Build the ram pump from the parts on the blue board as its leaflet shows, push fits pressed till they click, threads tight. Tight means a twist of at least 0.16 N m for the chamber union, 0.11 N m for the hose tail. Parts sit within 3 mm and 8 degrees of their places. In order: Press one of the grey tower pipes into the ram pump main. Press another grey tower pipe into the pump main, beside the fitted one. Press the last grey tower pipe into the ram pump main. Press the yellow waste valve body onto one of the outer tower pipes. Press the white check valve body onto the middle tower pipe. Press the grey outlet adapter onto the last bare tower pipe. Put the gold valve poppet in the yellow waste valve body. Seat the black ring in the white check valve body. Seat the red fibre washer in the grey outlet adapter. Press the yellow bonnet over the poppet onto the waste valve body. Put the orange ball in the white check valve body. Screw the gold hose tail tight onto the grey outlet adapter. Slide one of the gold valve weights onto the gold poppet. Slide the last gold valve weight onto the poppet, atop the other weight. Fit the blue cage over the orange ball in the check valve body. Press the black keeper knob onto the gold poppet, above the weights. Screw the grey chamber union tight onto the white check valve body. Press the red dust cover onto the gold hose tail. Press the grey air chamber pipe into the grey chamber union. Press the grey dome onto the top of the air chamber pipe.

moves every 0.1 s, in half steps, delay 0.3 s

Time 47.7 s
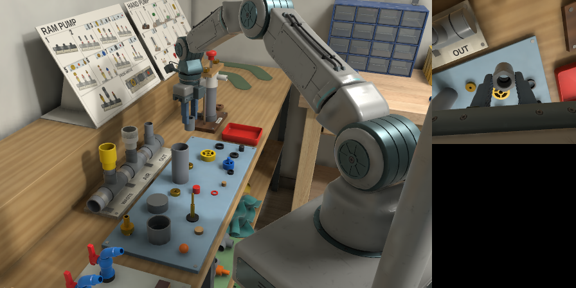C528 R478632535500600499558500581034e526538470

R419452464500518500500
R423460465500516500500
R438476472500514500500
R457488482500510500500
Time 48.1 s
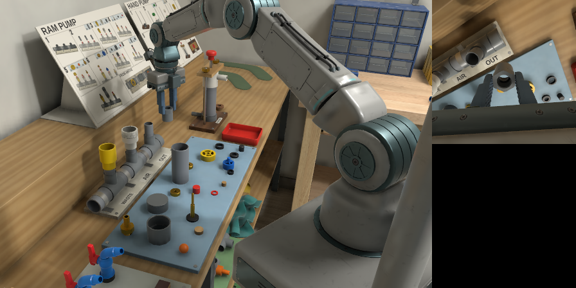C528 R461621527500600500569500573034e517538464

R479498492
hold
R500500500
hold
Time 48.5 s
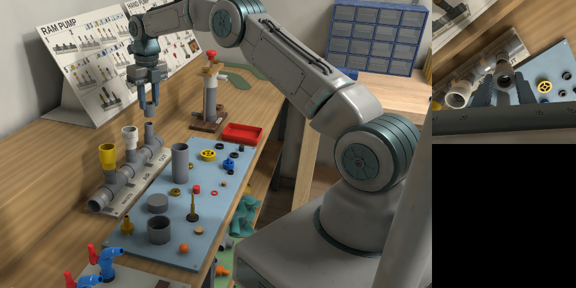C528 R452618522501600499574500568034e512541461

R500500500
R500508500
R500520500
R500532502
R500534502
